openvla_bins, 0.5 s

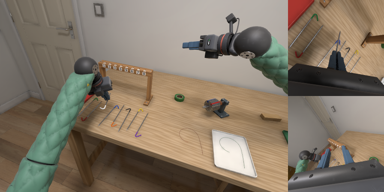R 177 -194 589, -66 -20 73, 75 -8 66, 36. L -185 7 751, 17 54 82, 97 -23 -5, 3. Camera 552, 5 -82 -57

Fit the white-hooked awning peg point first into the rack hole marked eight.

100 135 113 103 136 127 84 145 113 108 104 99 71 1
